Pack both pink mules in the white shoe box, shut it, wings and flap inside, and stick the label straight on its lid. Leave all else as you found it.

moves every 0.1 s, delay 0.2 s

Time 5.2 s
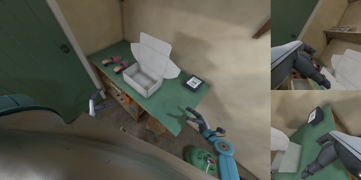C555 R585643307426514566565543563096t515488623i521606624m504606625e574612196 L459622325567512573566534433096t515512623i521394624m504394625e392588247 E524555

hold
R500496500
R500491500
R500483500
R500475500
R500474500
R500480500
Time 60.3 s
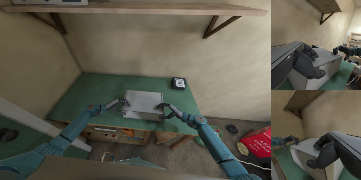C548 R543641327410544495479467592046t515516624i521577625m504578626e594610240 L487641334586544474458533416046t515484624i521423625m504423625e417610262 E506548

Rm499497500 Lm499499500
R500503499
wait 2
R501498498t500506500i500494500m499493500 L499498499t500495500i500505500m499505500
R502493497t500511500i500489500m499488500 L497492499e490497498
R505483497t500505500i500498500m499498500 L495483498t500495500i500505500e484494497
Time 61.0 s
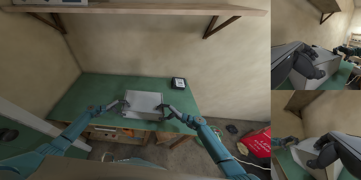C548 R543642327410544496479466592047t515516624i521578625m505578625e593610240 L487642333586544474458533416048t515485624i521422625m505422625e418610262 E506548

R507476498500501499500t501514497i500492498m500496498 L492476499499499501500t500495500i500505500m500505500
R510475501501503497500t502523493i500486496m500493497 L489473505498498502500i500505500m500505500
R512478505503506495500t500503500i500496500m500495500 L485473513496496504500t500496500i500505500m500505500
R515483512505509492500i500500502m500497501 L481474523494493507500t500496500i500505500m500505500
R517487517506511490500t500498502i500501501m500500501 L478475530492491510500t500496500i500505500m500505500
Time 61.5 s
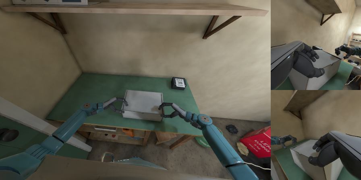C548 R545635325411545496479467592027t516528623i521569625m504571625e599608236 L485635333586545474458531415035t516479624i521428625m504429625e410607260 E506548

R518489520507512489500t500495502i500501501 L477475535492489511500t499495500i500505500m500505500
R518490521507513489500t500497501i500501500 L477475536492489511500t499495500i500505500m500505500
R518490521507513489500e512492500 L477476535492489511500t500495500i500505500m500505500
R518490521507513489500 L479478532492490510500t500495500i500505500m500505500
R518490520507513488500m500500501 L484484524494492507500t500495500i500506500m500505500
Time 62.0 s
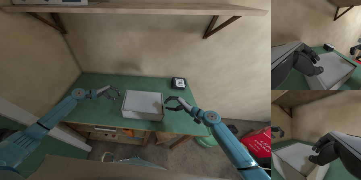C548 R555627335423560519492460591021t516530624i521565625m504566625e605605234 L473621349580556481469513406020t515472625i521437625m504437625e397595270 E506548

R518491520508513488500 L490490516496495505500t500495500i500506500m500505500
R517490520508513489500 L495495508t500495500i500506500m500505500
R518491522507513489500 L498498503499499501500t500495500i500506500m500505500
R521494524507513488500 Lt500495500i500505500m500505500
R525498525507513488500 Lt500495500
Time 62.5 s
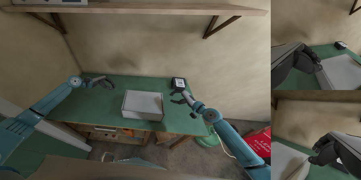C548 R565623345441570542502450586023t515528625i521566625m504566626e608602235 L465613360575564485479501402007t515466625i521444626m504444625e394587278 E506548

R529502527507513488500 Lt500495500
R531504530507513488500 Lt500495498i500504498m500502499
R532504531507514488500 Lt501489496i499508497m500504498
R532505531507514488500 Lt501488495i499509496
R533506531507513488500 Lt501493498i499505498m500502499
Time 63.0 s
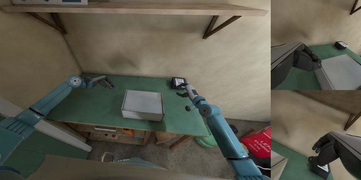C548 R580622361471572563510437577023t515528625i521566625m504566626e598608241 L465613360575564485480500402000t515459625i521449626m504450625e394586278 E506548

R533506531507513488500 Lt501497499i500503499m501500500
R532505530507513488500 Lt501498499i500502499
R528505528506512489500
R521504521504509492500
R514503514503506494500 Lm499500500
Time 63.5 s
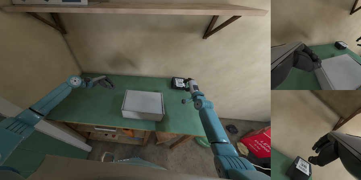C548 R599624378502566575512425565023t515527625i521566625m504566626e588608255 L465613360575564485480500402000t515459624i522449626m505451625e394587278 E506548

R508501507502504497500 Lt500497499
hold
hold
hold
hold
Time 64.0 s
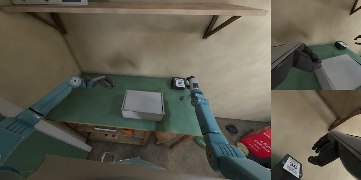C548 R606625385515561577512421560023t515527625i521566625m504566626e584606263 L465613360575564485480500402000t515459624i522449625m504451625e394587278 E506548

hold
R501500500
hold
R501500500
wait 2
R500501500
R500505500e501504500 L500504500e501506500
R500512500e500512500 L500512500e503516500
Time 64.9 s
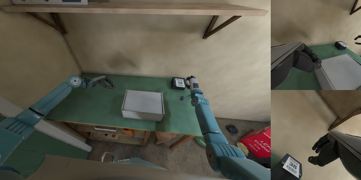C548 R606625385515562577512421560023t515527625i521566625m504566626e584606263 L465613360575564485480500402000t515459624i522449625m504451625e394587278 E506548

R500520500e500520500 L500520500e503524500
R500526500e500523500 L500525501e504528500
R500527500e500523501 L500526501e504528500
R500524500e500523501 L500524500e502526500
R500522500499500500500e500524500 L500522500e501524500
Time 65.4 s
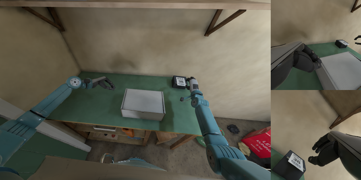C548 R606626383515562577512421560023t515527625i521566625m504566626e585608262 L465614359575564484480500402000t515459624i522449625m504451625e395590277 E506548

R500521500e500524500 L500521500e500524501
R500520500e500524500 L500521500e500524501
R500520500e500524500 L500520500e500523501
R500519500e500524500 L500519500e499523501
R500518500e500524499 L500518500e499523501
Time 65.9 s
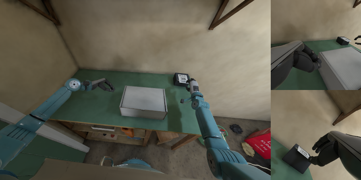C548 R606627380515562577512422561023t515527625i521566625m504566626e584608258 L465616356575564485480500402000t515459624i522449625m504451625e396591273 E506548

R500514500501500500500e500525499 L500514500e498522501
Re500517499 Le499515501
hold
hold
L500501499
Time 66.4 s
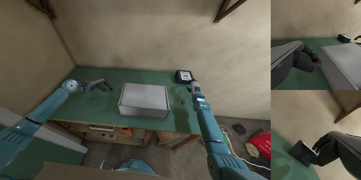C548 R605625377515562577512421561023t515527625i521566625m504566626e583610254 L465614353575564485480500402000t515459624i522449625m504451625e395592270 E506548

hold
hold
R500500503
R501500507
R502500513
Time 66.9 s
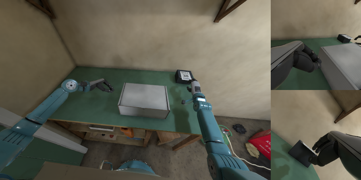C548 R605625377515562577512421560023t515527625i521566625m504566626e583609254 L464613352575564485480500402000t515459624i522449625m504451625e395592270 E506548

R503501518
R504500521
R504500522
R503501522
R503501520
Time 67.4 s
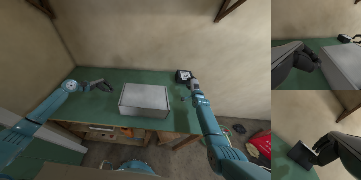C548 R606625384515561577512421560023t515527625i521566625m504566626e585605262 L464613352575564485480500402000t515459624i522449625m504451625e395592270 E506548

R502500515
R502500510 Li499503499
R501500505
Lt501496499
hold
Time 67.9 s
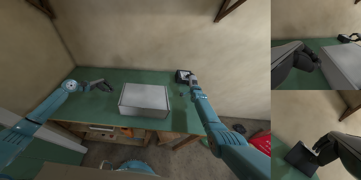C548 R608625393515561577512421560023t515527625i521566625m504566626e586597273 L464613352575564485480500402000t515459624i521449625m504451625e395592270 E506548

Lt501497499i500503499
hold
Rt500506500i500495500m500494500
hold
Rt500506500i500495500m500494500
Rt500506500i500495500m500494500
Rt500505500i500495500m500494500
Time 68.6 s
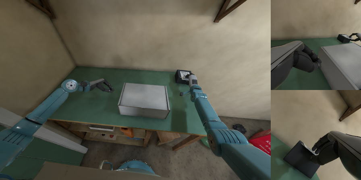C548 R608625393515562577512421560014t515532625i521562625m504561626e586597273 L464613352575564485480500402000t515459624i521449625m504451625e395592270 E506548

Rt500505500i500495500m500499499
Rt500506500i500495500
Rt500500499i500495500
Rt500504498i500498499m500496499
Rt500508497i500495497m500495499
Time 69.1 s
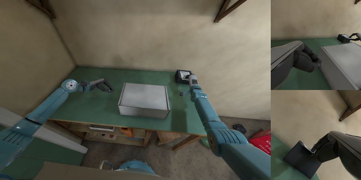C548 R608624393515561577512421560005t515537625i521557626m504559625e586597273 L464613352575564485480500402000t515459624i521449625m504451625e395592270 E506548

Rt501512496i500493497m500494499
hold
R500502500t501509497m501494498
R500501500t501507498i499494497
R500497499t501506498
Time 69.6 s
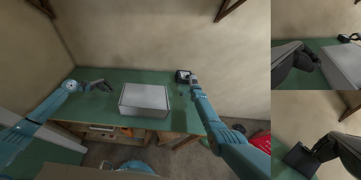C548 R608624394515561578512421560000t515541623i522556625m504557626e586597273 L464613352575564485480500402000t515459624i521449625m504451625e395592270 E506548

R499493497
R498487494
R498480490
R498474488i500496499
R497470485
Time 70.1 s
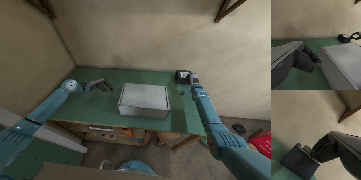C548 R608620392515562577512421560000t516542623i521554624m505554625e586599271 L464613352575564485480500402000t515459624i521449625m504451625e395592270 E506548

R496468483
R496468482
R497473485
R499481489
R499489494
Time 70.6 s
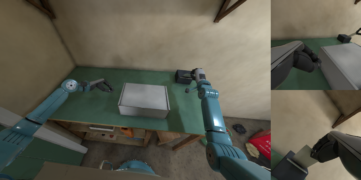C548 R606604383515562577512421561000t516542623i521554624m505554625e584605263 L464613352575564485480500402000t515459624i521449625m504451625e395592270 E506548

hold
hold
hold
hold
R500499500
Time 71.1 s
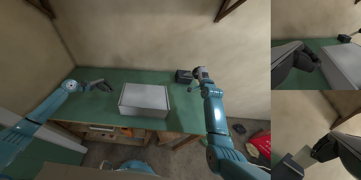C548 R606600381515562577512421561000t516542623i521554624m505554625e584606260 L464613352575564485480500402000t515459624i521449625m504451625e395592270 E506548

R499499501
hold
Rm500497498
hold
Li500502499
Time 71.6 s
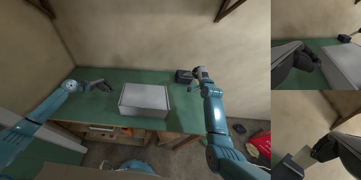C548 R605600381515562577512421560000t516542623i521554624m505554625e583606261 L464613352575564485480500402000t515459624i521449625m504451625e395592270 E506548

hold
R497498498
R491494495499499500500 Lt500498499
R482487491497497500500
R472480487496496500500e500503494
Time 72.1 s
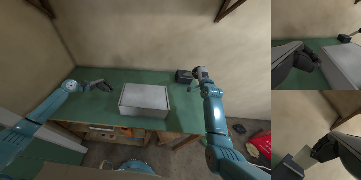C548 R605599381515562577512421560000t516542623i521554624m505553624e583607261 L464613352575564485480500402000t515459624i522449625m504451625e395592270 E506548

R464476484495496500500e500502495
R460474481494496501500e503500497
R457475480494496501500e500500499 Lt501497500
R456481480495496501500e500500500
R454488480496496500500e499501499 Li499503499
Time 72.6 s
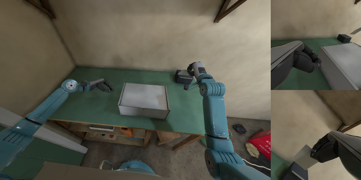C548 R587588373510568573508427568000t516542623i521554624m505553624e582608258 L464613352575564485480500402000t515459623i522449625m504451625e395592270 E506548

R452494480497497500500e496503497
R450498479498498501500e494503497
R450500479498498501500e494502498 Li500503499
R451501479498498500500e498500501
R451502479499498500500e496500502
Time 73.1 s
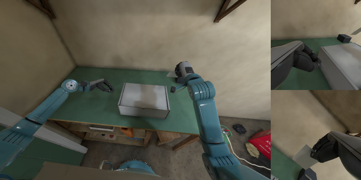C548 R562583362506572569505431572000t516542623i521554624m505553624e580609257 L464613352575564485480500402000t515459624i521449625m504450625e395592270 E506548

R450504479501498500500e495501501
R450507479504499500500e495502499
R451510479508500499500e494503496 L504498501
R453513479510500499500e495503496 L512495502
R458516480511499499500e495504493 L524491503
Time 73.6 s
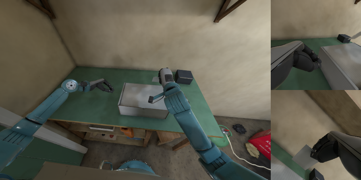C548 R536585351505570571504428570000t516542623i521554624m505553624e578610257 L464613352575564485480500402000t515459624i522449625m504450625e395592270 E506548

R466519483511499498500e493506487 L536487504
R475522485510499499500e492507482 L547483505
R485523486507500499500e496507482 L552481506
R492523487504500499500 L552483506
R496522489 L550486505
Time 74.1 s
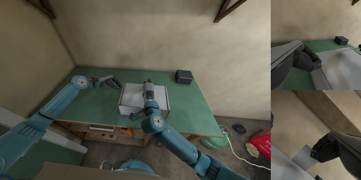C548 R518595342506555583501417555000t516542623i521554624m505553624e574613252 L482607354575564484480500402000t515459624i522449625m504450625e401593277 E506548

R498520490 L544494503
R499519492 L538503500
R500518494 L529509499
R500516495 L519508499
R500513497 L512507499
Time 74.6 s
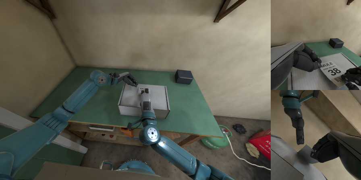C548 R516605336506553585501415553000t516542623i521554624m505553624e574615244 L505603356575564484480500402000t515459624i522449625m504450625e417595287 E506548

R500509498 L509506498
R500505499 L510506498
L514508498
R500501500 L514510499
L511511499
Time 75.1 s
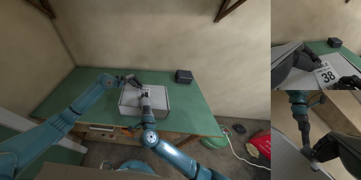C548 R516610335506553584501415553000t516542623i521554624m505553624e575615242 L512607355575564484480500402000t515459624i522449625m504450625e423598287 E506548

L506509499
L502507499
L501505500
hold
Lm500499501
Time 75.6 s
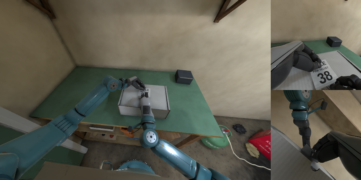C548 R516610335506553584501415553000t516542623i521554624m505553624e575615242 L516610355575564485480501402000t515459624i522449625m504451624e426599287 E506548

hold
hold
R500498502t500502499i500498499m500498499 Lm500499501
R500495503498500501500t499500500i500499500m500499500
R500495504495500501500t500499500i500501500m500501500
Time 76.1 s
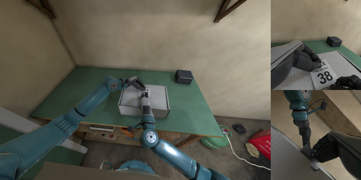C548 R516610335506553584501415553000t516542623i521554624m505553624e575615242 L516611355575564485480501402000t515459624i522449625m504452624e427599287 E506548

R500496504493500501500t500499500i500502500m500502500 L500505499
R500496505490500501500t500498500i500503500m500503500
R501496506487500502500t501497500i500504500m500504500e494498511
R501497506484500502500t500489501i500510501m500510501 L500506499
R501497506482500502500t500483501i500512501m500513501
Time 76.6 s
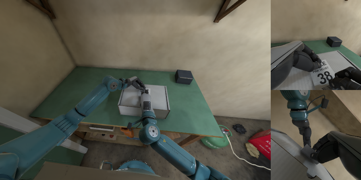C548 R516608337505564577502423564001t515540623i521556624m505555624e573615244 L516611355575564485480501402000t515459624i522449625m504452623e427599287 E506548

R500498506481500502500t500481501
R500500506482500502500t500483500
R501501505482500502500t500489499i500502500e489494520
R501501503482500502500t499494499e494491524
R500499500485500502500e500490523 Lt500497499
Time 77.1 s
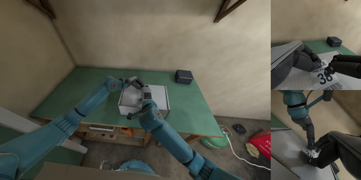C548 R516608339502583556505444583032t516521624i521568625m505568625e567613251 L516611355576564485480501402000t515459624i522449625m504452623e427599287 E506548

R499499495489500501500t498499500e504491520 Lt500496499i499504499
R499498489493500501500t498500501e507494513
R499497487t500505501e506497505 L499505499
R499497489t500506501 L500504499t500497499i500503499
R499498491t501506500 L500503499
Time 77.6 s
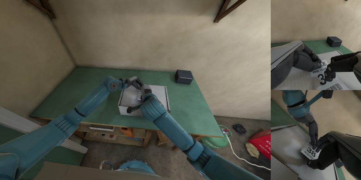C548 R516609336500594535506465594036t514518624i521569625m505569625e567609261 L516611355575564485480501402000t515459624i521449626m504453623e427599287 E506548

R499499495
Rt500502500
R500500500
hold
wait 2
R508500500
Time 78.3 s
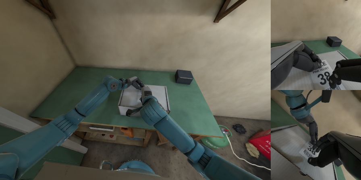C548 R515608332500594535506465594029t515524624i521569625m505569625e568610261 L516611355575564485480500402000t515459624i522450626m504453623e427599287 E506548

R517499500
R529498502
R538499505
R543503510 L500503500
R542506515
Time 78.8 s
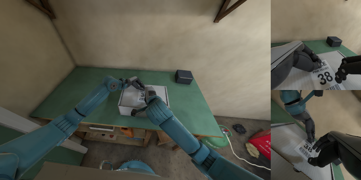C548 R522607333500594535506466594029t515524624i521569625m505569625e573610259 L516611355575564485480500402000t515459624i522450626m504453623e427599287 E506548

R533509515e528494495 L502503499
R522510511 L505503499
R511508506 L509503498
R504506502 L512503497500501500500
R502506501 L513503495
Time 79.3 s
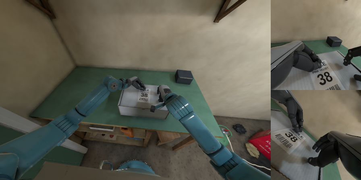C548 R539610338500594534506466594029t515524624i521569625m505569625e588608255 L516611355575564485480500402000t515459624i522450626m504453623e427599287 E506548

R501506501t499499500 L512503492
L508503486
Rt498498500 L504504480
L500504475
Rt497498501 L498505472
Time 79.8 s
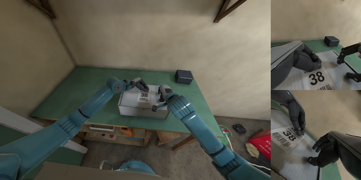C548 R541611339499594535506465594028t517525624i521569625m505569625e588607255 L522611352575564485479501402000t515459624i522450626m504452624e430601286 E506548

L497505471i500502499
Rt497498501 L496505471
L493505474
Rt497497500 L489504480
Rt496497500 L485504489
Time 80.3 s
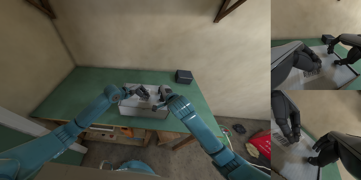C548 R541611339499594535506466594028t516525624i521569625m505569625e588607255 L521611339575564485479501402000t515459624i522449625m504451624e426606277 E506548

L482504498
Rt496497501 L484503508
L488503517
Rt496496501 L494502525
L499502529
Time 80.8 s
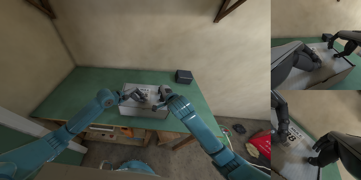C548 R541611339499594535506465594028t516525624i521569625m505569625e588607255 L514611333575564484479501402000t515459624i522449625m504452624e420606273 E506548

L502501531
Rt495496500 L503500531i499503499
Rt495495500 L502497528
L500493523
L499491516
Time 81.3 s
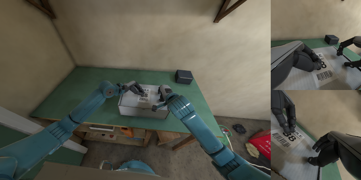C548 R541611339499594535506465594028t516525625i521569625m505569625e588607255 L513611345575564484479500402000t515459624i522449625m504453623e422602282 E506548

L499492509
L500496504
hold
hold
hold
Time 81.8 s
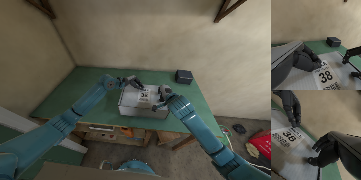C548 R541611339499594535506465594029t515525624i521569625m505569625e588607255 L513608354575564484479500402000t515459624i521449625m504451624e424599287 E506548

hold
hold
Rt495495501 L501501501
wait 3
R503502500t495492500i500503500m500503500 L493497500i500502499
R505497500t495485500i500509500m500509500 L484492499t500504500i500495501m500492502
R509489499501498499500t496482499i500510500m500510500 L471485497t500518501i501481502m500480502
R514482498504496500500t498485499 L460480495t501522501i502474501m500472501
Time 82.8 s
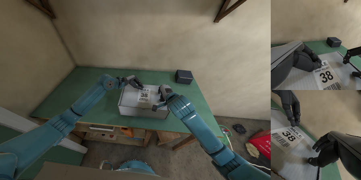C548 R542610339499594534506466594033t513523625i521570625m505570625e588607255 L511607354575564484479500402000t515459624i521449625m504451624e424599286 E506548

R522482496507494501500t503498500 L454478492t500523500i499478499m500477500
R529487495510491501500t504505500 L452478489t500514499i499486498m500487499
R534490494512489501500 L451481485m500495499e457483482
R536491494513488501500t502505500 L450485481
R536492494513487501500 L449488478m500499500
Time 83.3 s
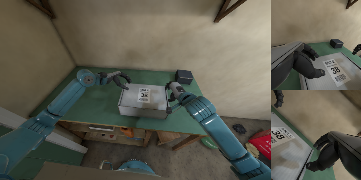C548 R552603338494589544496455589053t513511624i521579625m505579625e600604250 L490596350575564485480501402047t515484625i521422625m504422626e407594282 E506548

R536493495513487501500 L449489478
R536493495512488502500 L452489478
R533493495512489502500 L456491480
R525495496509491501500 L466493484
R516497498506494501500 L477495490
